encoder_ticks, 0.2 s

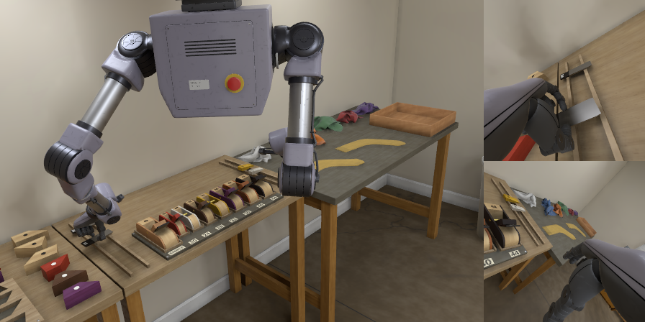R joints -29 -4 127 158 57 -161, 330 -196 1021, 7 -13 -99, 94 -32 11, 96, tips 15 -12 123, 26 105 124, 5 106 125, -16 106 122, -40 102 103. L joints -48 26 90 -30 -41 111, 106 509 890, 0 -2 -100, -39 -92 1, 15, tips 14 -25 110, 22 -65 110, 5 -45 64, -12 -42 57, -28 -39 52. Torso joints 787. Base. Camera -1124 -194 1698, 91 12 -39, 10 -99 -6
1714,2003,3490,3844,2701,220,96,15,-12,123,26,105,124,5,106,125,-16,106,122,-40,102,103,1496,2344,3072,1703,1586,3314,15,14,-25,110,22,-65,110,5,-45,64,-12,-42,57,-28,-39,52,787,0,0,2048

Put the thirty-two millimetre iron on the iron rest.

1714,2003,3490,3844,2701,220,96,15,-12,123,26,105,124,5,106,125,-16,106,122,-40,102,103,1513,2339,3043,1713,1613,3308,1,20,-57,91,20,-36,89,5,-45,63,-12,-42,57,-28,-40,51,787,0,0,2048
